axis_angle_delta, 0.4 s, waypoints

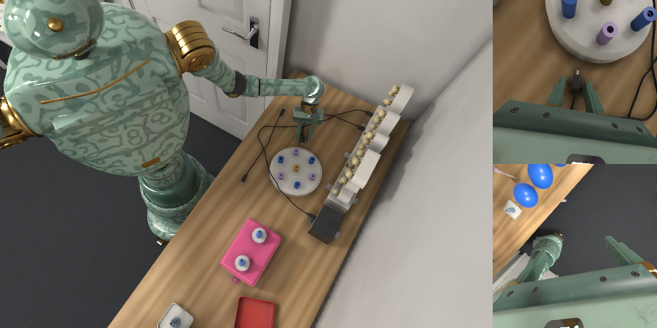R 469 -544 468, 0 0 -100, 0 -100 0, 110. L 214 564 15, 41 -30 -86, -59 -81 0, 34. Base. Camera 646 96 1102, -37 17 -91, 47 88 -2

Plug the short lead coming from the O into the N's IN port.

right position: 0.1 0.1 0.0
left position: 0.3 -0.2 -0.1; rotation: -0.24 0.65 -0.72 0.5; gripper: 0.0
base: 0.0 0.0 0.0
